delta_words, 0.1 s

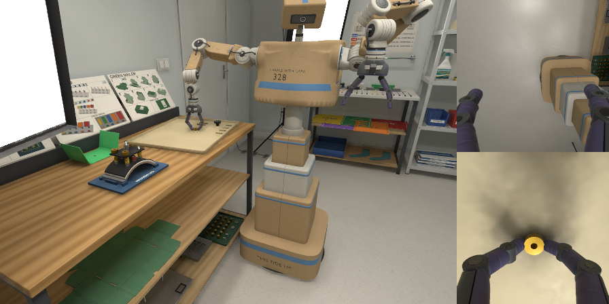R -210 465 1522, 0 100 0, 99 0 -11, 20, tips 0 -17 146, 0 19 146. L 487 201 927, 0 100 0, -90 0 43, 126, tips 0 75 146, 0 -74 147. Base. Camera 485, -1 38 93, 100 2 0

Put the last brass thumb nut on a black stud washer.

R up 19 near 1 close 15t500512496i500481493 L right 0
